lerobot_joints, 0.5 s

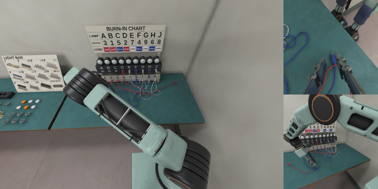R joints -57 65 -24 62 7 83 148, 436 326 79, -17 -47 -86, -94 33 0, 30. Torso joints 356. Camera -3 130 708, 64 -4 -77, -6 -100 0
{"j1.pos": -57.3, "j2.pos": 64.6, "j3.pos": -24.0, "j4.pos": 61.5, "j5.pos": 7.3, "j6.pos": 83.5, "j7.pos": 147.9, "grip.pos": 22, "t1.pos": 355.9}

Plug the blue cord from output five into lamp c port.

{"j1.pos": -57.1, "j2.pos": 66.4, "j3.pos": -23.8, "j4.pos": 61.1, "j5.pos": 7.7, "j6.pos": 82.4, "j7.pos": 148.6, "grip.pos": 22, "t1.pos": 355.9}
